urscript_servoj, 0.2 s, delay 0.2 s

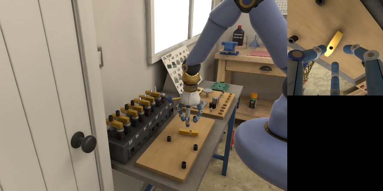R joints -28 30 -33 124 28 33 51, 431 -3 90, -1 -1 -100, 23 -97 1, 41, tips 0 -29 147, 24 14 147, -25 14 147. Torso joints 579. Base. Camera 141 823 594, 49 -77 -40, -85 -52 -3
servoj([-0.4855, 0.5252, -0.5685, 2.1682, 0.4970, 0.5829, 0.8965])
rq_move(182)
set_thumb([0.000, -0.029, 0.147])
set_index([0.024, 0.014, 0.147])
set_middle([-0.025, 0.014, 0.147])
set_torso([0.579])
set_base([0.000, 0.000, 0.0000])

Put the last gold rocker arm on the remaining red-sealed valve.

servoj([-0.4263, 0.5886, -0.5042, 2.1642, 0.5599, 0.5290, 0.8480])
rq_move(177)
set_thumb([0.000, -0.030, 0.147])
set_index([0.026, 0.015, 0.147])
set_middle([-0.026, 0.015, 0.147])
